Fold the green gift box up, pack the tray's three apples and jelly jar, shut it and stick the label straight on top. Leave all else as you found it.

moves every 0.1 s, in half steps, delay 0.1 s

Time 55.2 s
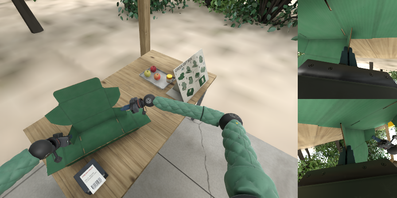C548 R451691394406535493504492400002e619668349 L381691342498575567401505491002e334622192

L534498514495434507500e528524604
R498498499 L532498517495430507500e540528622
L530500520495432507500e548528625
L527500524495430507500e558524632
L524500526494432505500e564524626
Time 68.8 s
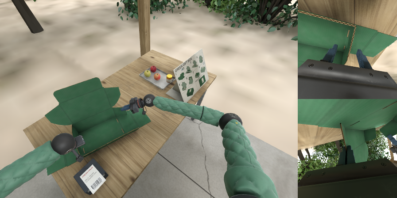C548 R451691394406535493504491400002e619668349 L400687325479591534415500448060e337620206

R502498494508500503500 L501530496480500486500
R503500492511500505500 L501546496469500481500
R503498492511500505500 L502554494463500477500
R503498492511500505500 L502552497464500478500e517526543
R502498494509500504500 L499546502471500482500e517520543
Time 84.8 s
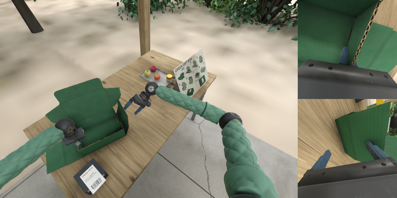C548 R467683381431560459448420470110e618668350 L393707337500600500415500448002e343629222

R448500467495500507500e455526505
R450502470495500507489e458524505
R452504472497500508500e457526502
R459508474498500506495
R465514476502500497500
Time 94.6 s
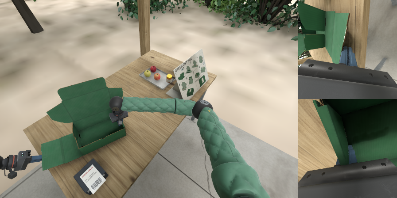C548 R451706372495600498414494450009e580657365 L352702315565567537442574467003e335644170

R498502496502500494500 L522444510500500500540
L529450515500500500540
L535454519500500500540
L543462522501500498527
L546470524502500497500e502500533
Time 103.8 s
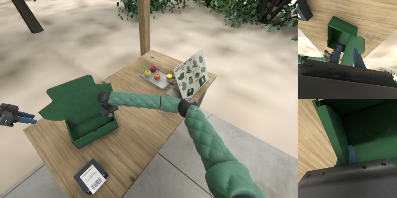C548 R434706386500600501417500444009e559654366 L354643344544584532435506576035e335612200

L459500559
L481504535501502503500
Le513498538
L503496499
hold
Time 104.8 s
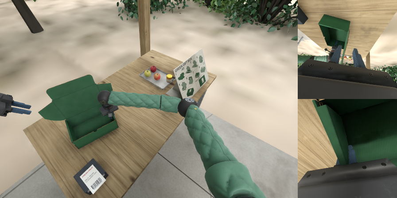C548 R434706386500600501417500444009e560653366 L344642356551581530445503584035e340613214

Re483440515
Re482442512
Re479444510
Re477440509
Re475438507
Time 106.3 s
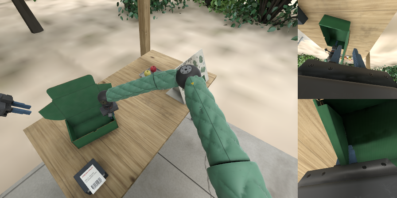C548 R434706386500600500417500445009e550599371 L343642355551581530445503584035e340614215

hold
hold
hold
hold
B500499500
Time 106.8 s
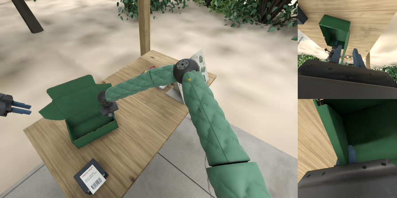C548 R434706387500600500417500444009e546592369 L343642356551581530445503584035e340613215

B500495502
B500490504
B500486506
R504502501 B500481507
B500475509
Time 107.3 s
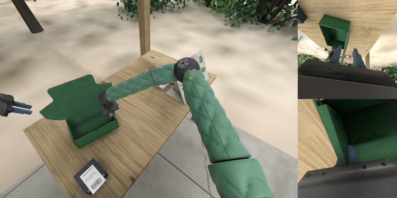C548 R435706388500600501418500443009e548591371 L345642356550581531444503583035e342613215

B499470511
B499467513
B500462515
B500457517
B500453518
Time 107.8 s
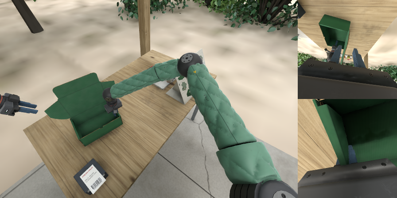C548 R440706393500600501420500440009e553591382 L351642357549581533441503580035e355613216

B500450520
B500447521
B500443522
B500439523
B500437524
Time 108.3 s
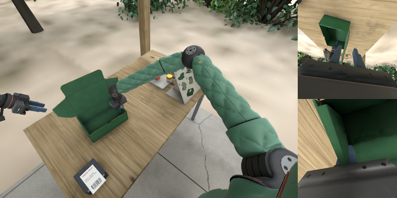C548 R448706403499600501426500433009e561591400 L363642359546581537434503575035e377613219

B500435525
B500432527
B501433527
B501429528
B500429528
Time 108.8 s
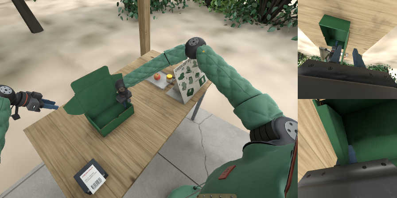C548 R456706415499600501433500426009e569591423 L376642364542581541427503568035e403613225

R504504499499500498500 B500427528
B501426528
B501429528
B500427529
B500429528
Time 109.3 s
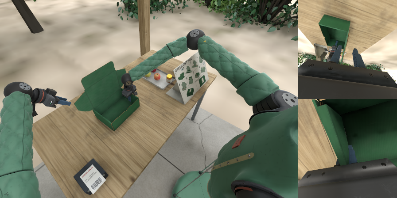C548 R464706430499600501441500419009e575592450 L390642370537581546420503560035e431613235

B500431526
B501432526
B501435526
B500436525
B500438524
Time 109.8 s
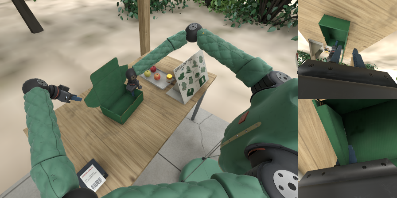C548 R469706443499600501449500414009e578592475 L401642377533581549415503552035e457613247

B500441523
B500443522
B500447521
B500451520
B500455518
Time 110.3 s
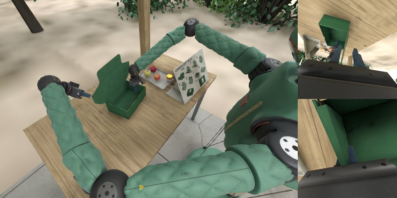C548 R473706457499600500457500410009e579592498 L411642384528581552410503544035e478613260

B500459516
B500463514
B500469512
B500472511
B500477509
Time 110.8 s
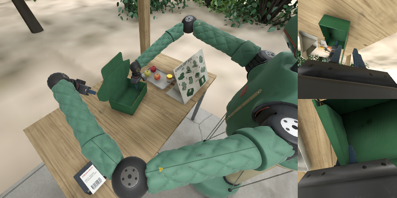C548 R475706465499600501462500407009e578591512 L417642389525581553408503539035e492613269

B500483507
B499488505
B499492503
hold
hold
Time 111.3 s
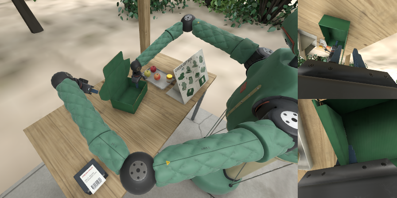C548 R476706468499600500464500407009e578591519 L420642391524581554407503537035e497613273

hold
R502498499500500500536
hold
hold
hold
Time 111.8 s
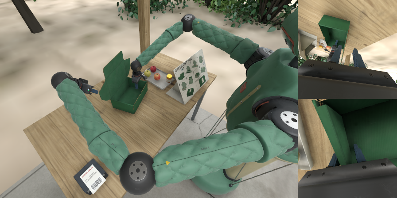C548 R476706468499600501464500407045e578591519 L419642391524581554407503537035e497613273

R502498499 L504496500
hold
hold
hold
R502492499
R502464499
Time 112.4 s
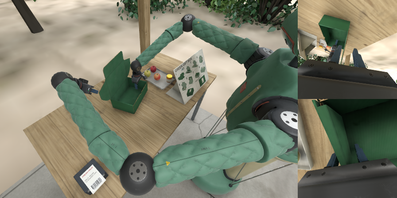C548 R476706468499600501464500407045e578591519 L420642391524581554407503537035e497613273

R501428497e500478496
R504394499e507458495
R506376504500498500540e515456501
R513374519501494502540e528460511
R523396538500488504540e539472524
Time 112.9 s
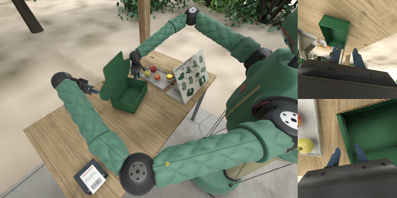C548 R476682469498600501466500406045e583581520 L420642391524581554407503537035e497613273

R542444572501480508540e557496545
R559488600502472510527e576516561
R567518612502468510500e581530564
R564526608502468512500e582536559
R563530607502468512500e583544557
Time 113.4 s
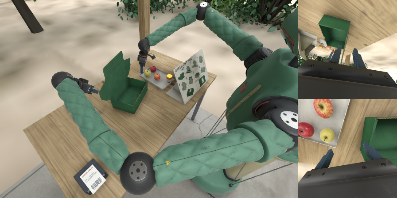C548 R487674488491600501485499401093e604577535 L420642391524581554407503537035e497613273

R559532595502470510500e573548547
R538538563500480506500e538540527
R517538534501490504500e505530509
R504522511501496502500
hold
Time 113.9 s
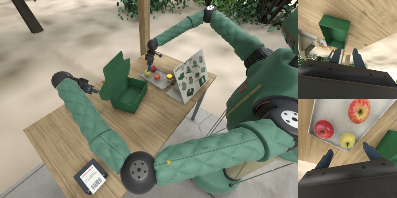C548 R499685510483599499507500400093e623586546 L420642391524581554407503537035e497613273

R501494497
hold
hold
R501500497
R497512497
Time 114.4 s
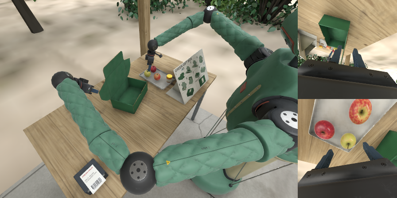C548 R499685510483598498508500400093e624586546 L420642391524581554407503537035e497614273

R494528496e471536496
R492546495e467556497
R490558495
R490554495
R492542496501500502497
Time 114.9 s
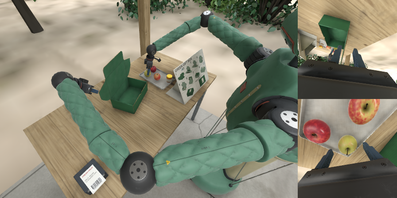C548 R497695509483599498508500400093e620594546 L420642391524581554407503537035e497614273

R497530497
R497520499
R499510498500500500497
hold
R502496499500500500497
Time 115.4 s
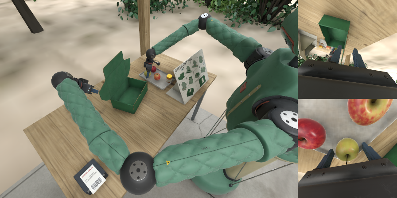C548 R495703509483598498508500400087e617598546 L420642391524581554407503537035e497613273

hold
R502496499500500500497
hold
R502496499500500500497
hold
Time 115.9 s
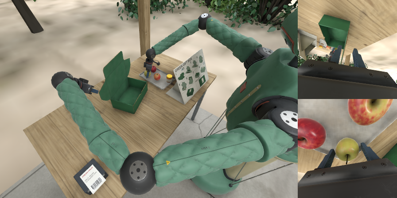C548 R495703509483598498508500400081e617598546 L420642391524581554407503537035e497613273

R502496499500500500497
hold
R501498497500500500497
hold
R502496499502500499497
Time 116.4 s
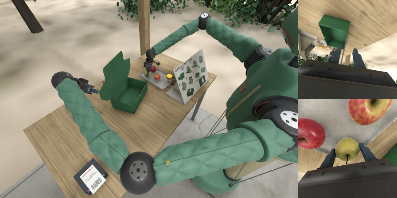C548 R495703509483598498508499400072e617598546 L420642391524581554407503537035e497613273

hold
R503496497500500500497
hold
R502498499500500500497
hold
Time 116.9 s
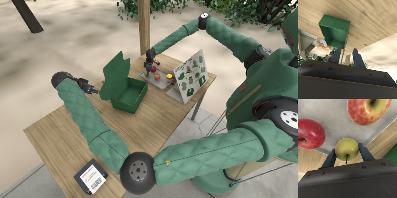C548 R495703509483599499508500400066e617598546 L420642391524581554407503537035e497613273

R502496499501500502497
R502482499
R502456499e489486493
R499424496500502500497e491474493
R497400491500504500500e493466492
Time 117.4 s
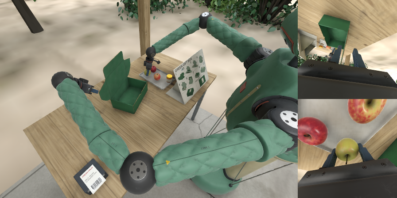C548 R495699509482598499508500400063e618596546 L420642391524581554407503537035e497614273

R486400473500512500500e477462483
R468414450500522500500
R452436428500528500500
R443460415499530498500e406478448
R441476405500528500500e399480440
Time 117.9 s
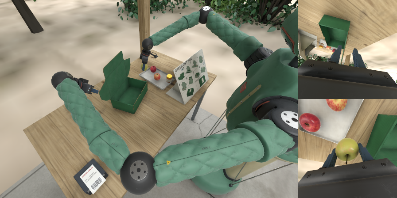C548 R487676497482598501490500401063e613585542 L420642391524581554407503537035e497614273

R444482401500522500500e400490437
R448484402500516500500e403498436
R449488404500512500500e407504434
R450492406501510502500e410506431
R451494403501506502500e414510430
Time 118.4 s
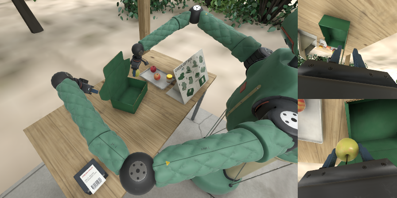C548 R471673471484599505472500404063e590580526 L420642391524581554407503537035e497613273

R449494404500504500500e414514425
R450494401500504500500e417514422
R451496403500506500500e421520421
R452496405499506503500e425522419
R455514412499504503500e427532418
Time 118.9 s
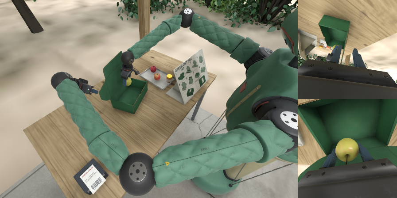C548 R458672446484599506468501405063e571579507 L419642391524581554407503537035e497613273

R460540421e430548421
R473570444500502500500e440566437
R488592474e457572458
R500598494e469574475
R503584503e476568481
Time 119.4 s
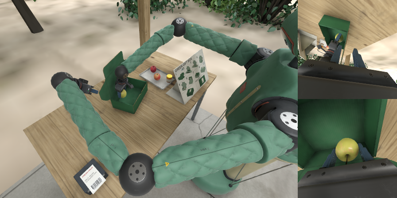C548 R448687428484599506465501406063e557588492 L419642391524581554407503537035e497613273

R503560501e480554482
R504538499
R503518501501500502522
R503506503
hold
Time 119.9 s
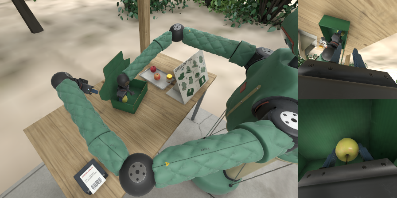C548 R448703428484598506465500406063e554597490 L419642391524581554407503537035e497613273

hold
hold
hold
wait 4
R506496504
hold
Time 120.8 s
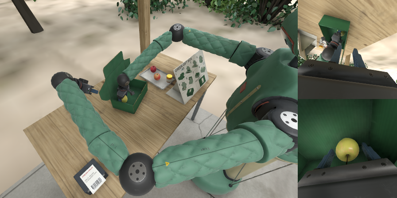C548 R448703428484598506465500406085e555597491 L419642391524581554407503537035e497613273

hold
hold
R503468501
R503436501e498488494
R504406505e504470499
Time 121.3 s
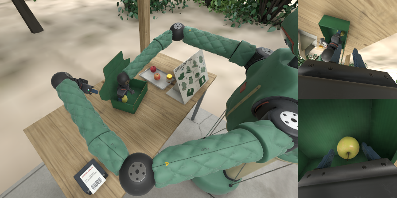C548 R449699429484598506465500406085e555596492 L419642391524581554407503537035e497613273

R509390512500500500508e510462505
R524398540e525464527
R541424570e540474549
R550458594498498501500e550490565
R556484605e556500569
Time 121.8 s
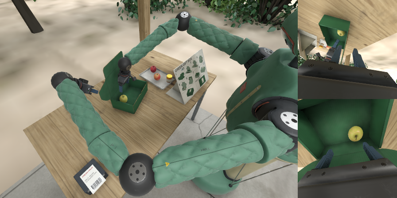C548 R455676439483598506466500406093e564582500 L420642391524581554407503537035e497613273

R560498608499496498500e557510568
R561498605e559514566
R561496607500498500500e563516566
R561496607500498500500e566516563
R565500606500496500500e567518558
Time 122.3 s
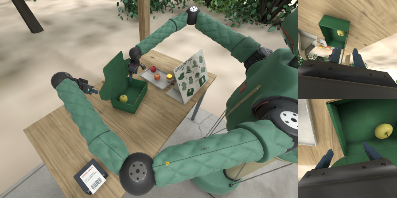C548 R470675468483598505468500405093e584580521 L419642391524581554407503537035e497613273

R566502603502496499500e567518554
R568502603502496499500e568520551
R569502600500494500500e572522550
R573504599499494498500e575522547
R576504595499494498500e576522542
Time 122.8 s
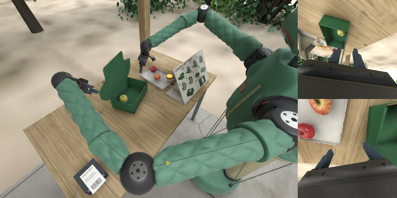C548 R486676493483598505472500404093e608582538 L420642391524581554407503537035e497613273

R577504593500492500500e576522538
R577506591500492500500e575526534
R578510590502492499500e576528532
R571516582502492499500e565530525
R548524559e535528515
